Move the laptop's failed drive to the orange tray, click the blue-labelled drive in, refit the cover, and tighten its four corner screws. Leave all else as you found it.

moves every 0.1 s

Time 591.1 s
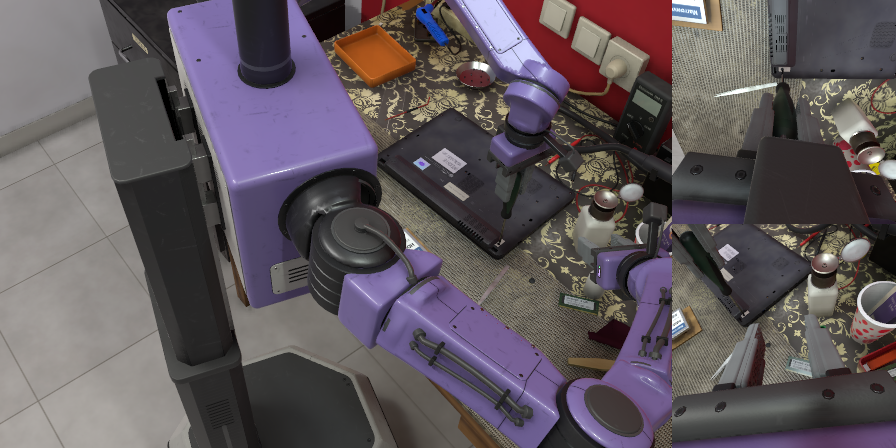C551 R598728430492557581599500510042e555664323 L569733460500600499586501551023e522647523

L505499499500585500500
L505499498500584500500
L505500497500584500500
L504500496500584499500
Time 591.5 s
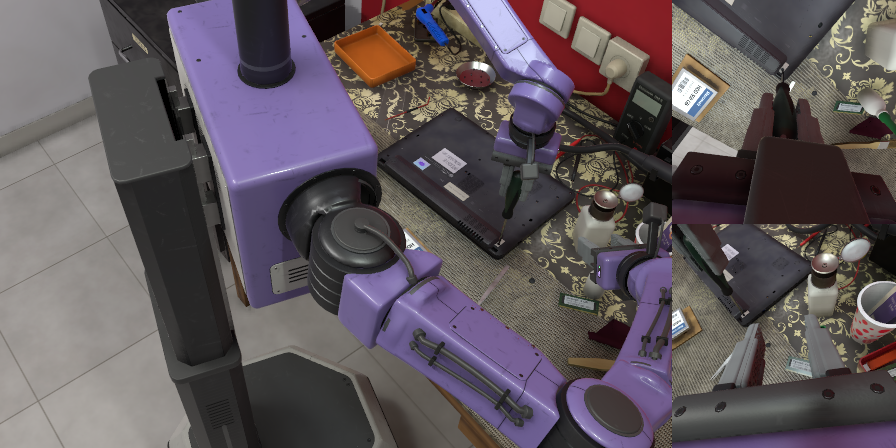C551 R598728430492558581599500510042e555664323 L571733460500600499593500464023e522645521

L503500496500584499500
L502499495500584500500
L500499495500584500500
L500499495500581500500
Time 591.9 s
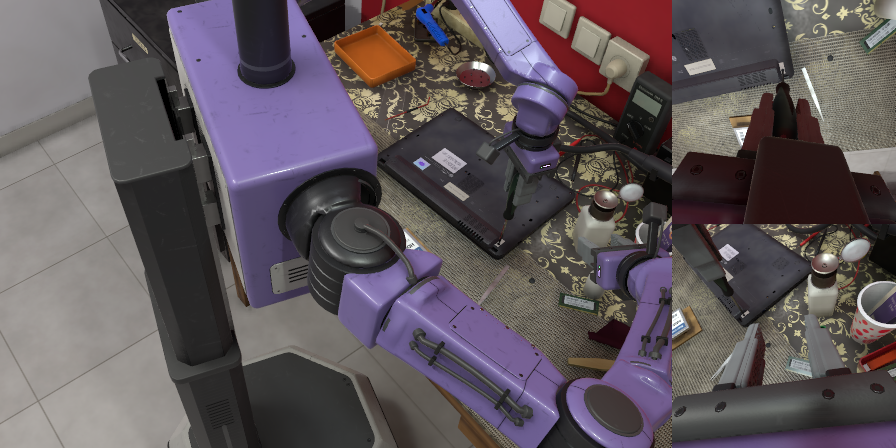C551 R598728430492558581599500510042e555664323 L572733459500600499520499402023e523644519

L499500496500560500500
L499500497500536500500
hold
hold
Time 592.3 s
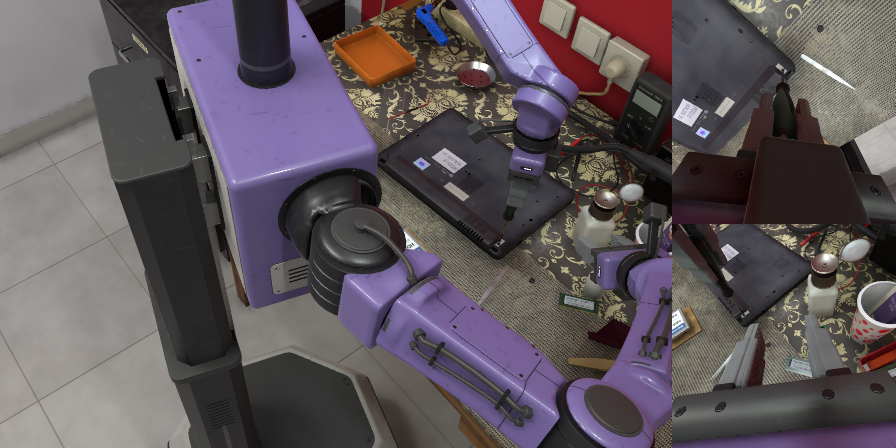C551 R598728430492557581599500510042e555664323 L572733458499600499469499405023e524643517

hold
hold
L500502500
L500504500500496500500
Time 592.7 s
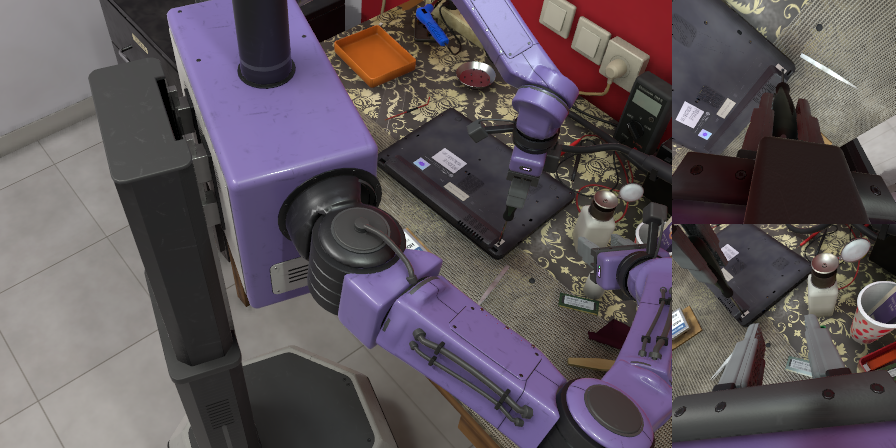C551 R598728430492557581599500510042e555664323 L572733457499600499467499406023e524643517

L501504502500475500500
L501503504500451500500
L501502505500431500500
L500502506500421500500
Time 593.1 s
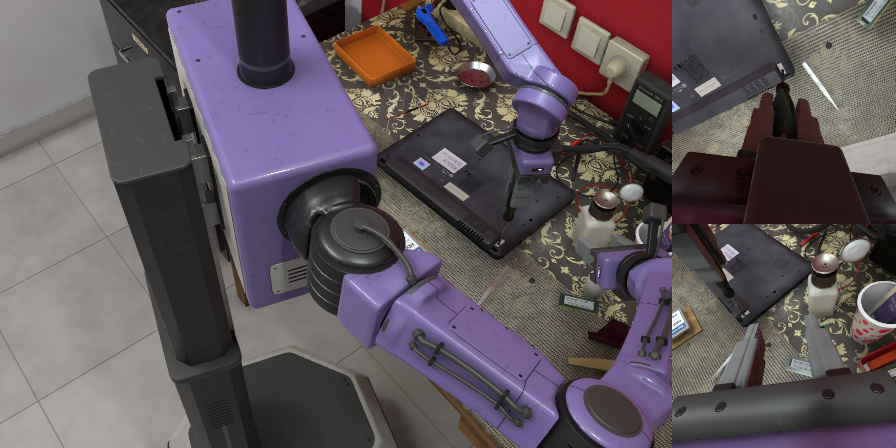C551 R598728430492557581599500510042e555664323 L572733458499600499515499401023e524644518

L499502506500417500500
L497502506500416500500
L496502505500415500500
L495502504500415500500
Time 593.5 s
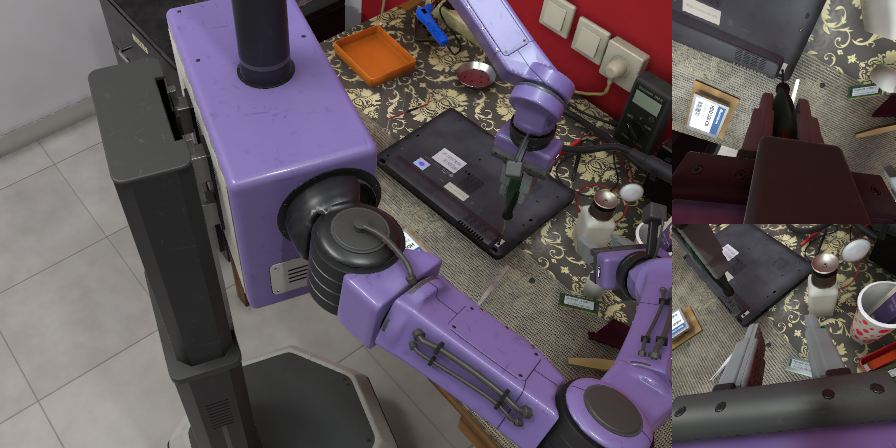C551 R598728430492557581599500510042e555664323 L571733460500600499586500449023e523645520

L495502503500415500500
L495502502500415501500
L495502500499415500500
L495502499500415500500
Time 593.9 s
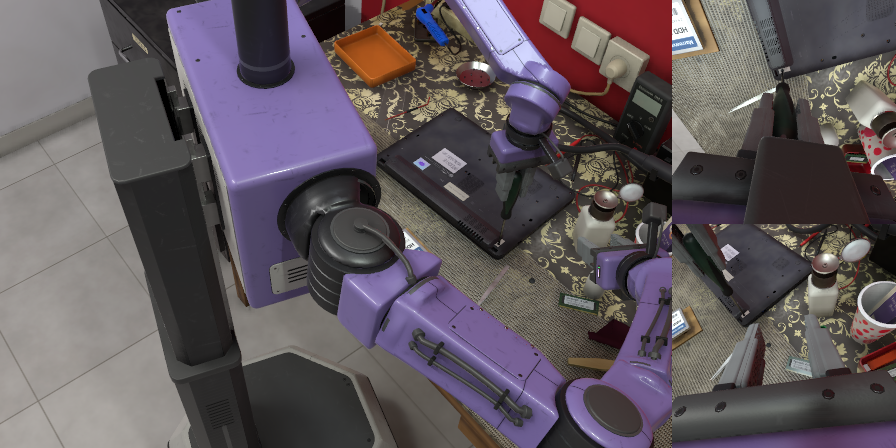C551 R598728430492557581599500510042e555664323 L569733461500600499593500536023e522647522

L495502497500415500500
L496502496500415500500
L497502496500415500500
L498502495499415500500
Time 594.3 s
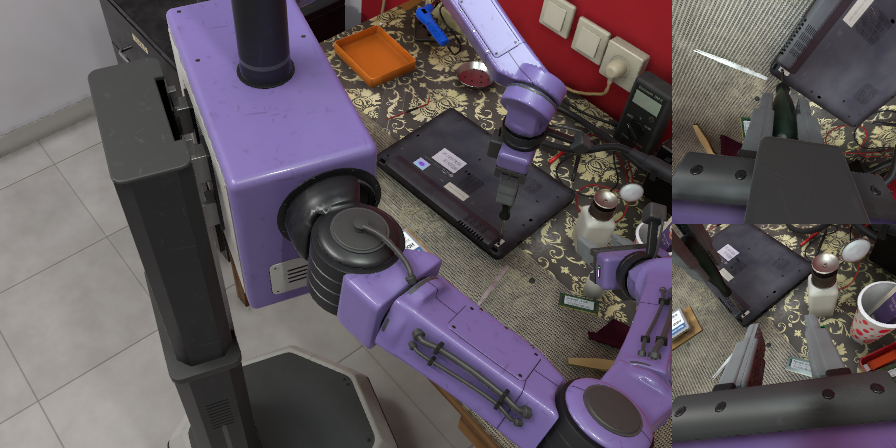C551 R598728430492557581599500510042e555664323 L568733459500600500530500595023e522649523

L499502495499415500500
L500502494500415500500
L501502494500415500500
L503502495500415500500
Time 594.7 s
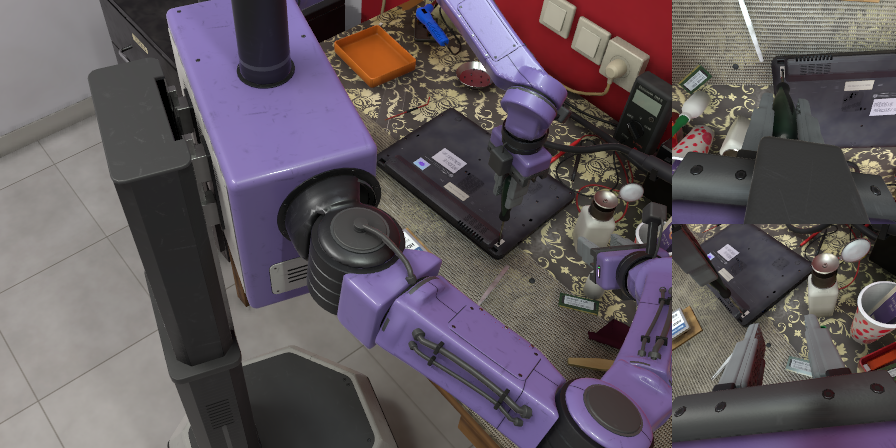C551 R598728430492558581599500510042e555664323 L568733458500600500444500583023e522653524

L504502496500415500500
L505502497500415500500
L506502498500415500500
L506502499500415500500
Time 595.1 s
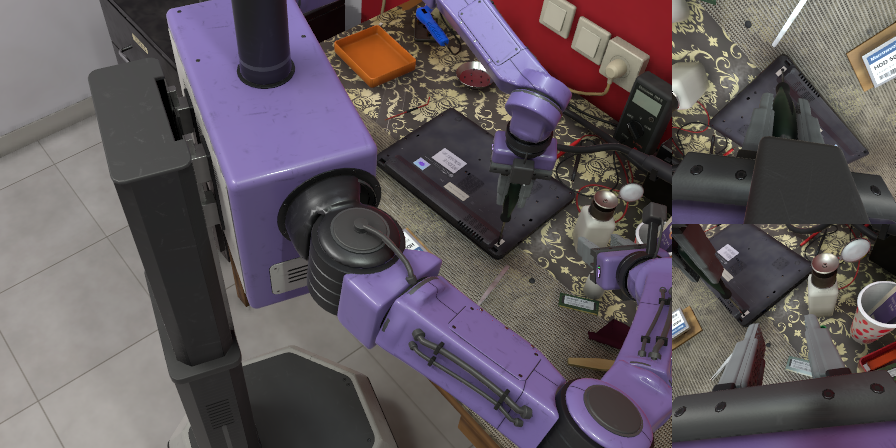C551 R598728430492557581599500510042e555664323 L569733457499600500400499509023e523657523

L506502500500415500500
L506502501500419500500
L505503502500440500500
hold
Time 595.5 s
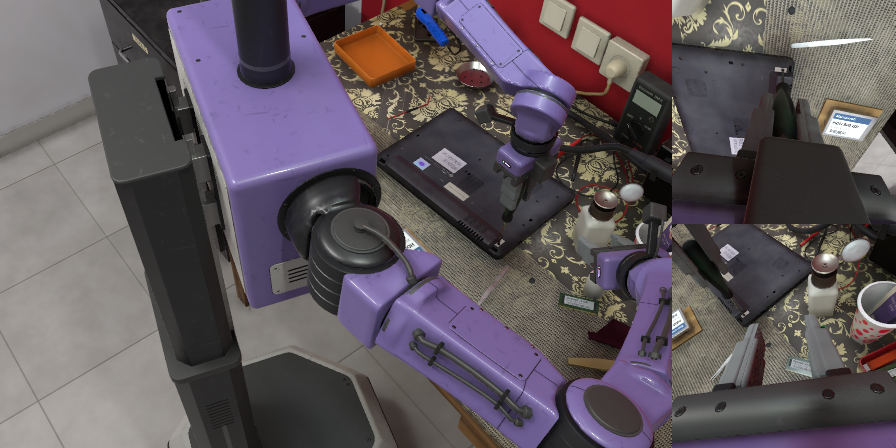C551 R598728430492558581599500510042e555664323 L571733457499600500423499436023e523662523

L501503501499484499500
hold
hold
hold
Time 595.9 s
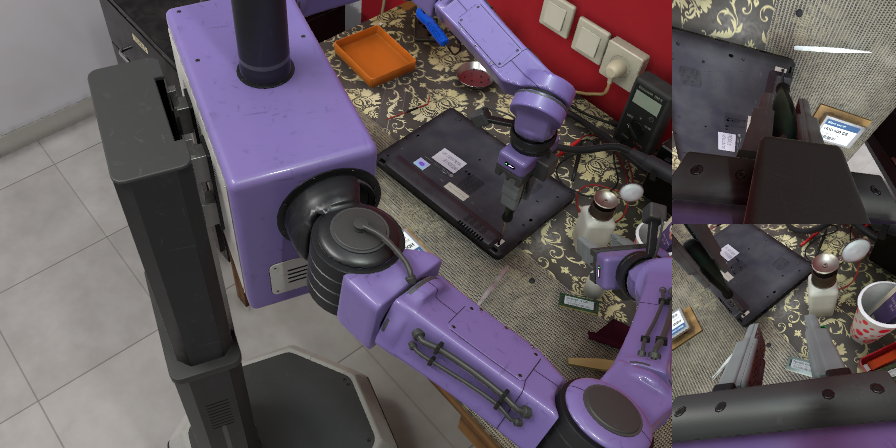C551 R598728430492557581599500510042e555664323 L571733457500600499429499429023e522663524

L501503500500500500500
hold
hold
hold
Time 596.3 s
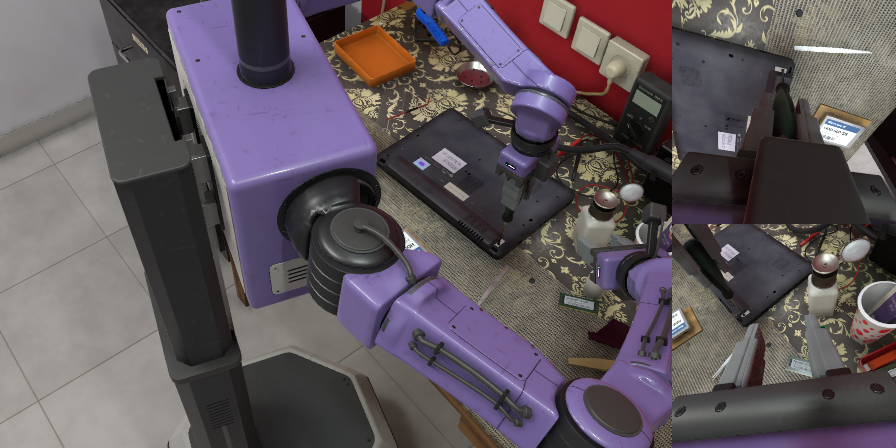C551 R598728430492557581599500510042e555664323 L571733457499600500429499429023e522663523

hold
L500500501
L500497500500504500500
L499497500500525500500
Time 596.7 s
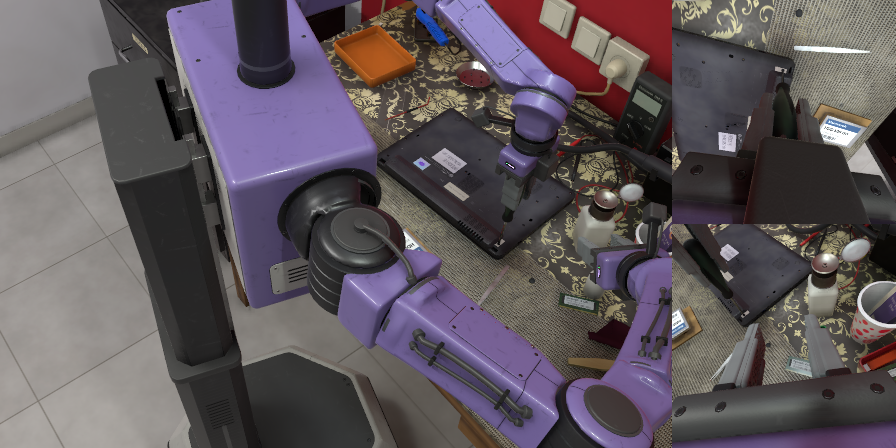C551 R598728430492557581599500510042e555664323 L571733457499600499428499431023e522663524

L497497499500549499500
L495498499500569499500
L493499499500579499500
L494499501500582500500
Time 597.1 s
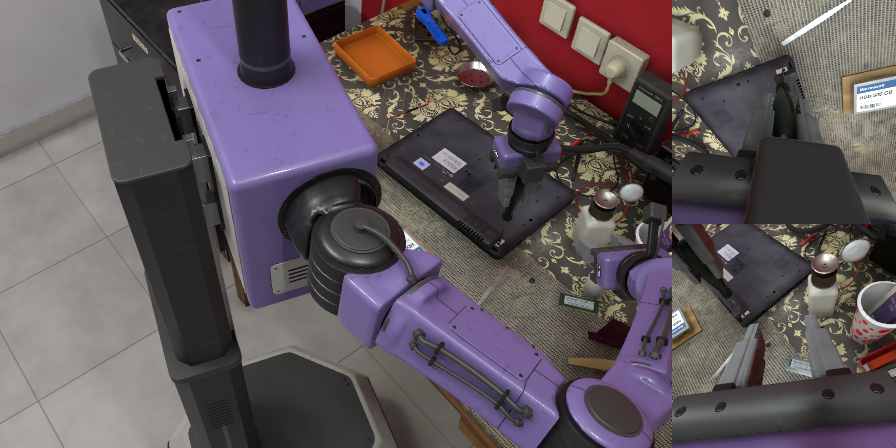C551 R598728430492557581599500510042e555664323 L569733456500600500400500493023e522659524

L494500502500583500500
L495500503500584500500
L496500504500584500500
L497499506500584499500
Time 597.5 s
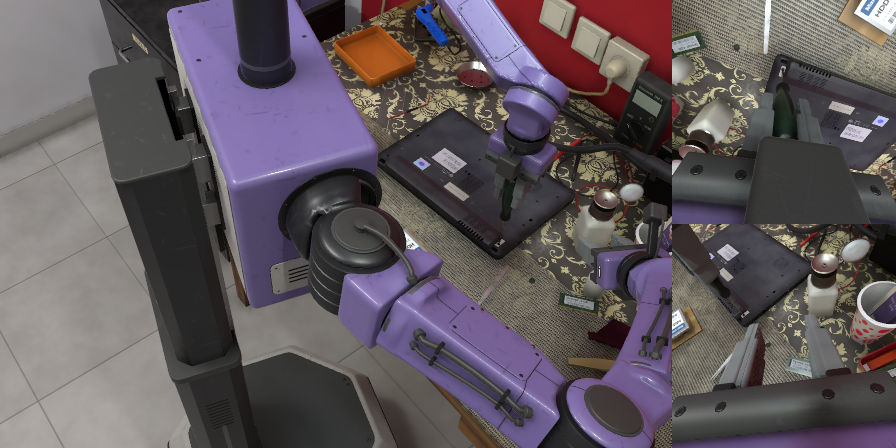C551 R598728430492557581599500510042e555664323 L568733457500600500432500573023e522654524

L498499506500584499500
L499500506500584499500
L501500506500584500500
L502500506500584500500
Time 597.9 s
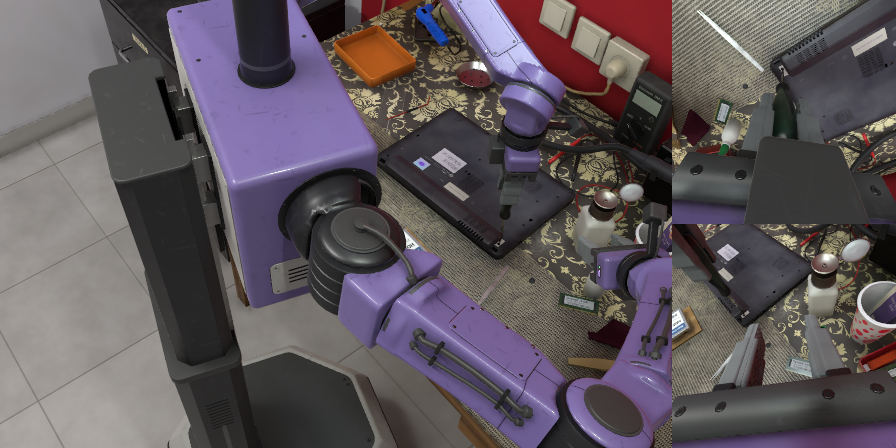C551 R598728430492558581599500510042e555664323 L568733459500600500514500599023e522650524

L503499505500584500500
L504499504500585499500
L505499503500585499500
L505500502500585499500
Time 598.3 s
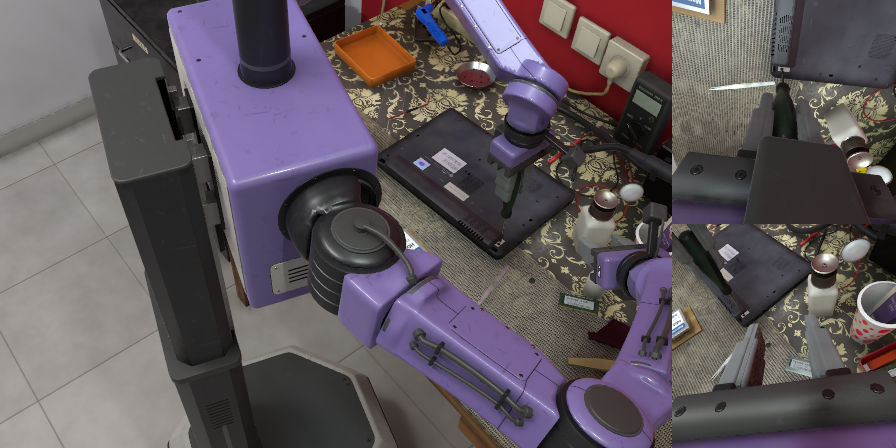C551 R598728430492558581599500510042e555664323 L569732461500600499586500550023e521647523

L506500501500584500500
L506500499500584500500
L506500498500584500500
L505500497500584500500
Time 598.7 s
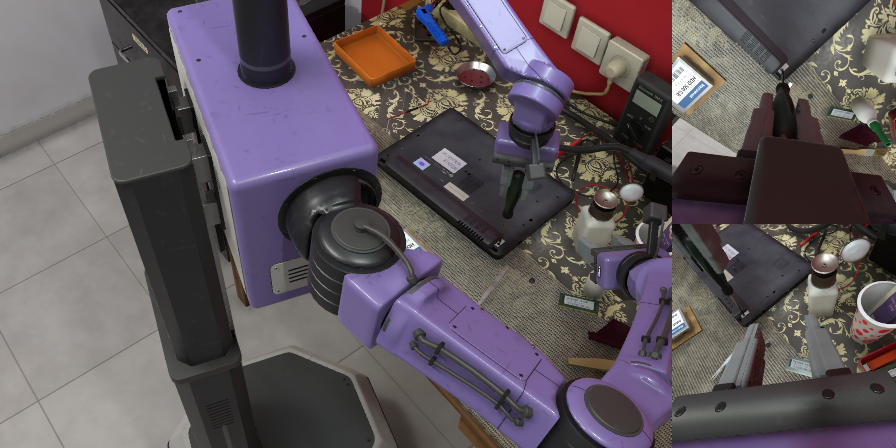C551 R598728430492558581599500510042e555664323 L571733460500600499597500475023e522645521

L504499496500584500500
L502499495500584499500
L501499494500585499500
L500500494500585499500
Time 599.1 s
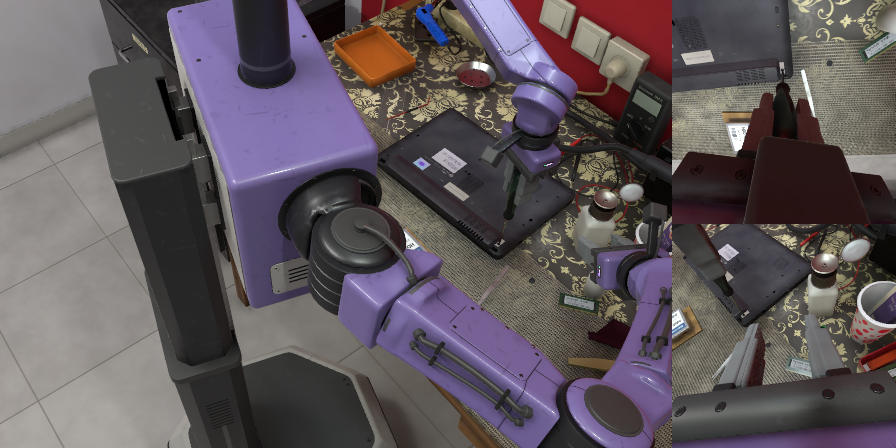C551 R598728430492558581599500510042e555664323 L572732459500600499541499409023e523644519

L499500495500581500500
L499500496500559500500
L499500498500535500500
L500499499
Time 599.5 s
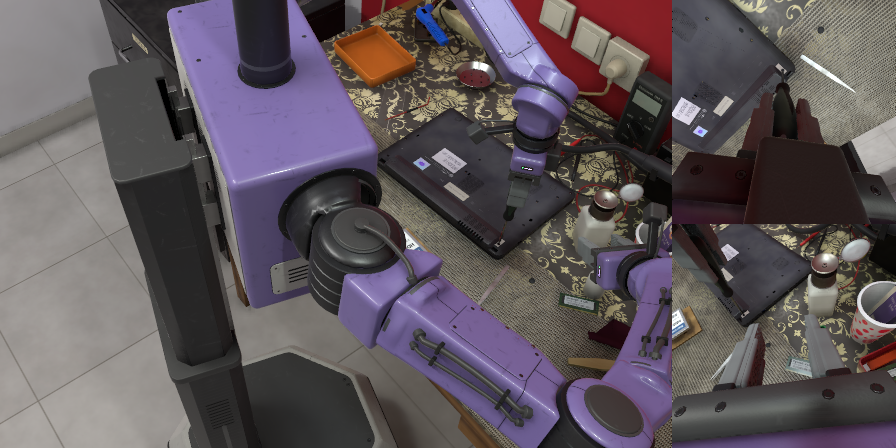C551 R598728430492557581599500510042e555664323 L572733458500600499470499405023e524643518

hold
hold
hold
L500502500
L500504500500496500500
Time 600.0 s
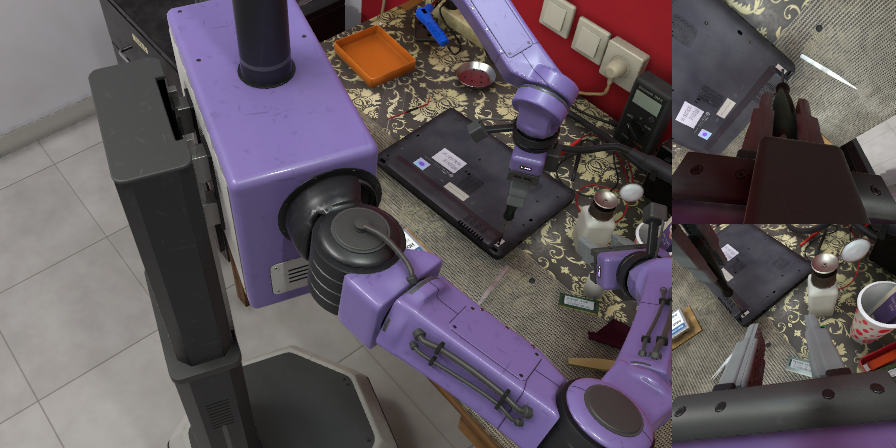C551 R598728430492557581599500510042e555664323 L572732458500600499468499405023e524643518

L500505502500476500500
L501503503500451500500
L500502505500431500500
L500502506500421501500
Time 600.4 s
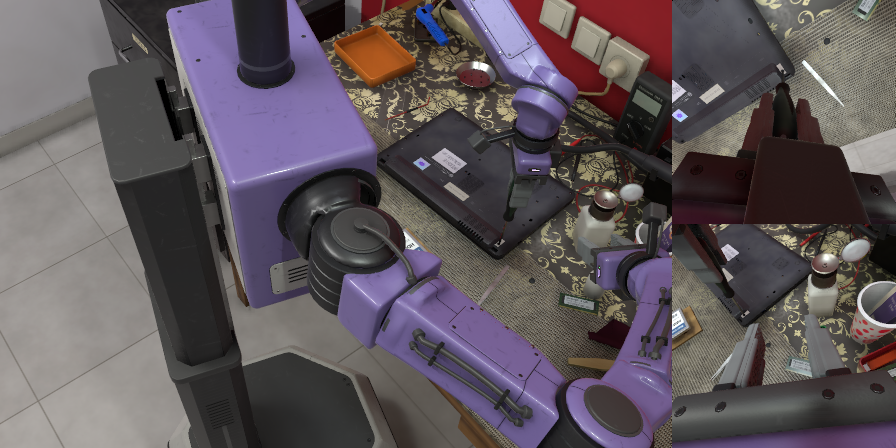C551 R598728430492557581599500510042e555664323 L572733458500600499505500400023e524644518

L499502506500417501500
L498502505500416501500
L496502504500415500500
L495502504500415500500
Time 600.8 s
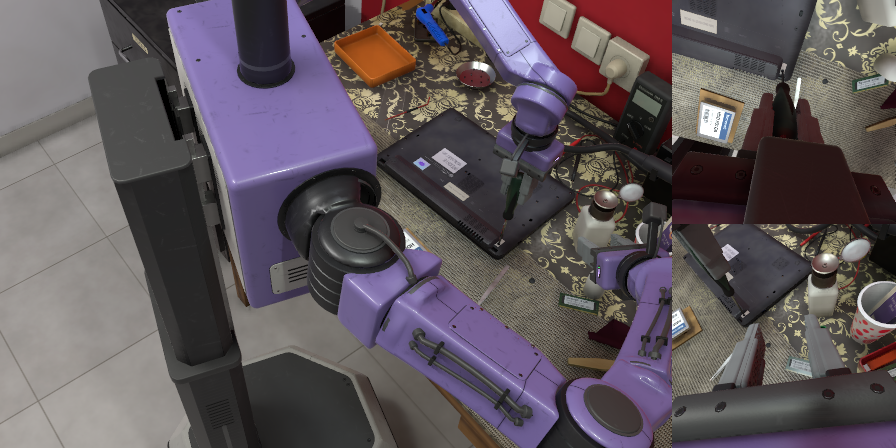C551 R598728430492558581599500510042e555664323 L571733460499600500580500440023e523645520

L495502503500415500500
L495502502499415500500
L495502500500415500500
L495502499500415500500
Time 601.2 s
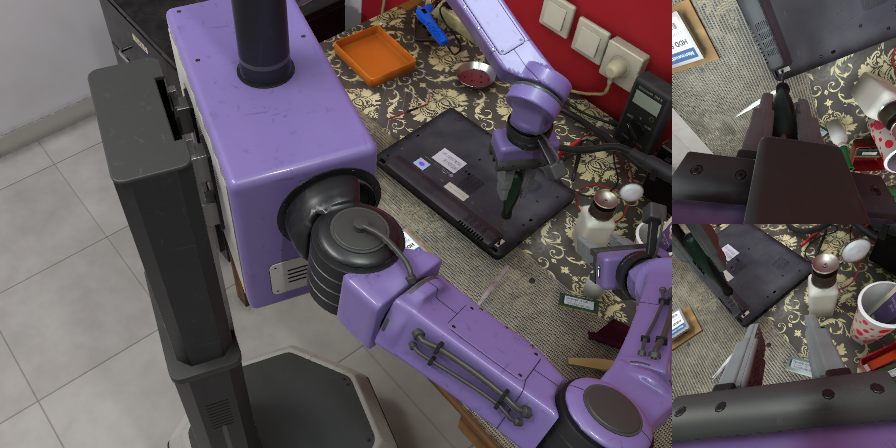C551 R598728430492558581599500510042e555664323 L570733461499600500597501525023e522647522

L495502497500415500500
L496502497500415500500
L497502496500415500500
L498503495500415500500
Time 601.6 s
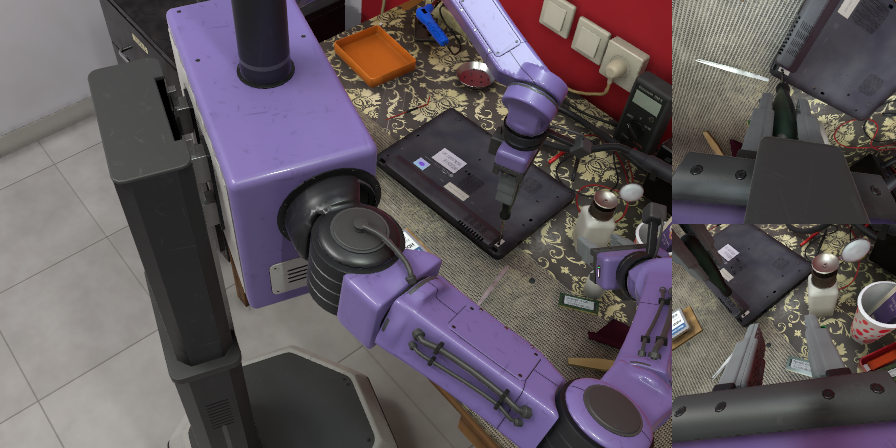C551 R598728430492557581599500510042e555664323 L568733460499600500541500591023e522649523

L499503495500415500500
L500503494500415500500
L501503495500415500500
L503503495500415500500
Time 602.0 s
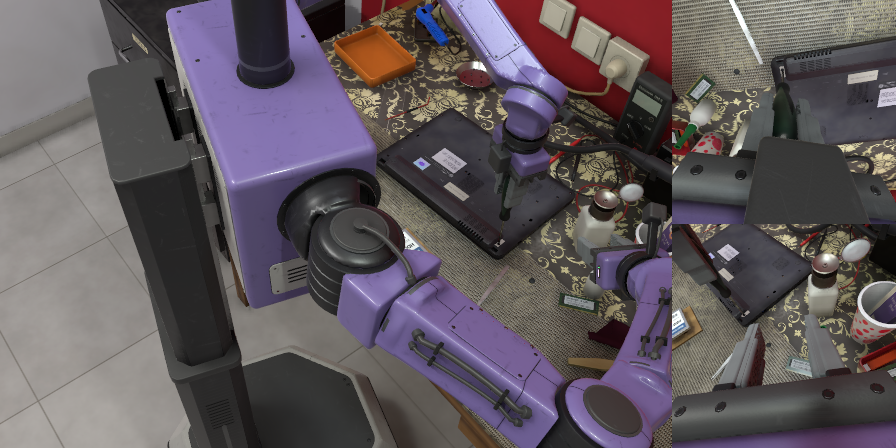C551 R598728430492557581599500510042e555664323 L568733458499600500464500593023e522653523

L504503496500415500500
L505503497500415500500
L506503498500415500500
L506503499500415500500
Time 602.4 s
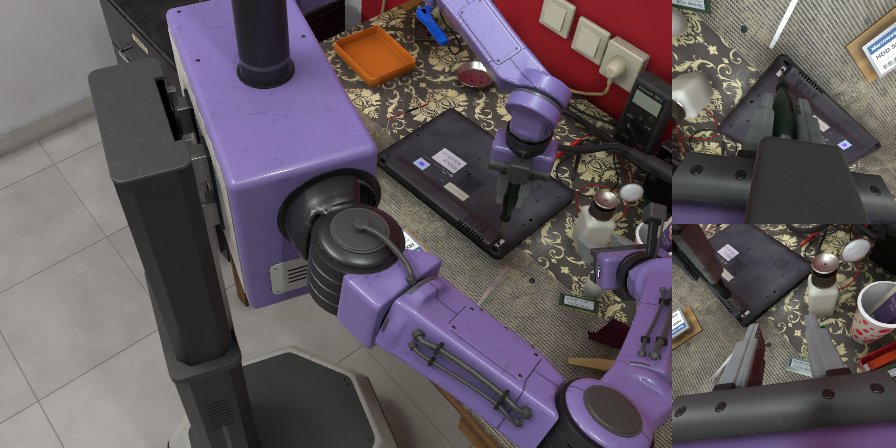C551 R598728430492557581599500510042e555664323 L569733457499600500402499520023e523657523

L506503500500415500500
L506503501500419500500
L505503502500440500500
hold
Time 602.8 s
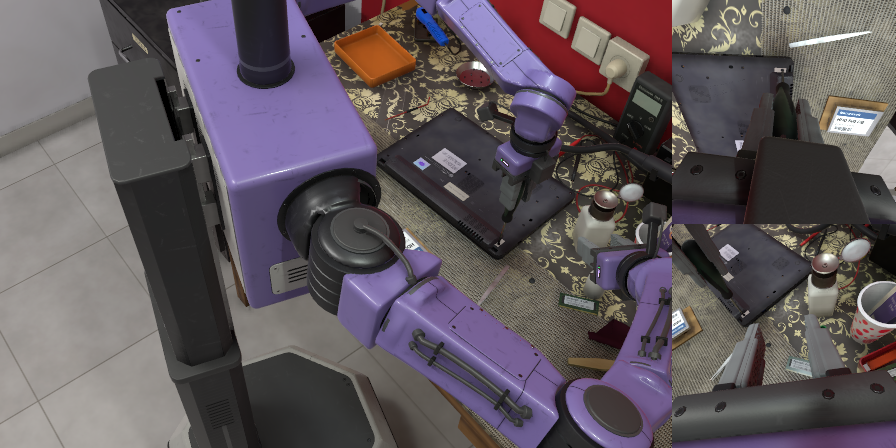C551 R598728430492557581599500510042e555664323 L571733457499600500420499440023e523661523

L502503501500484499500
L501503501500494499500
hold
hold
